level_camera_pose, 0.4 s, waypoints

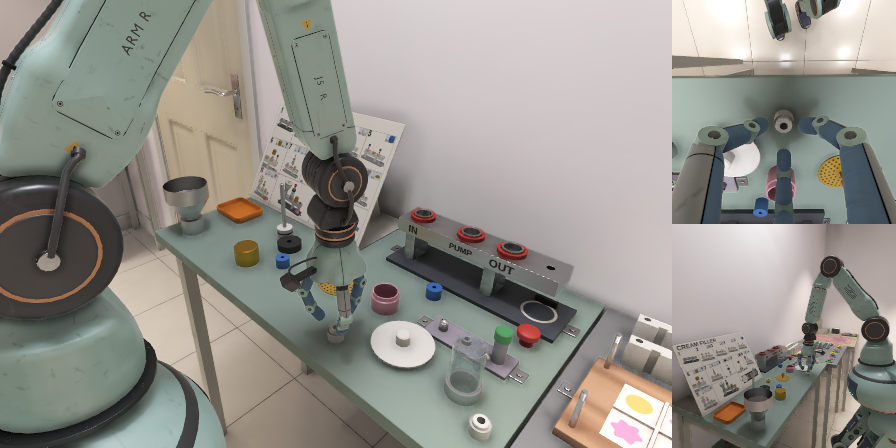R -1 470 550, 1 100 1, -24 -1 97, 41, tips 0 -29 147, 24 14 146, -25 14 146. Base. Camera 519, 0 48 88, 100 0 0
R500618388501600501476499597041t500500500i500500500m500500500 B500500500

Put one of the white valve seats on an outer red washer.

R500624387501600501476499597041
